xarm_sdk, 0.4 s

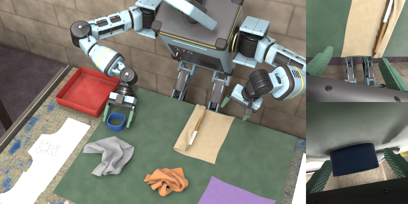R 585 -162 875, 84 11 -54, -13 99 1, 100. L 418 294 998, -1 -34 -94, 0 -94 34, 90. Base. Camera 1398 460 2158, -58 -31 -75, -44 90 -3
right.set_servo_cartesian([584.8, -162.4, 875.1, 178.4, 57.6, -174.1])
right.set_gripper_position(772)
left.set_servo_cartesian([417.6, 294.0, 998.5, 160.2, 0.8, -0.2])
left.set_gripper_position(693)
base.move(0.0, 0.0, 0.0)

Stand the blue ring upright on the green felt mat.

right.set_servo_cartesian([585.3, -162.5, 873.3, 178.4, 57.6, -173.6])
right.set_gripper_position(741)
